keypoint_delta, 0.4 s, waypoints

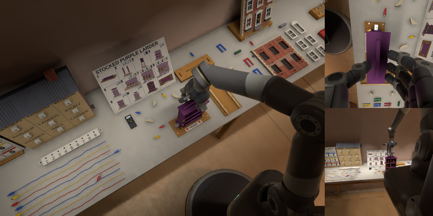R 154 1041 473, -2 100 7, -52 -7 85, 32, tips 0 -29 176, 30 26 178, 0 26 178, -30 26 178. Base. Camera 1300, 0 92 39, 100 0 0

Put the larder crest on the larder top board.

R513460489502500496498499504t500500500i500500500m500500500r500500500 B500500500
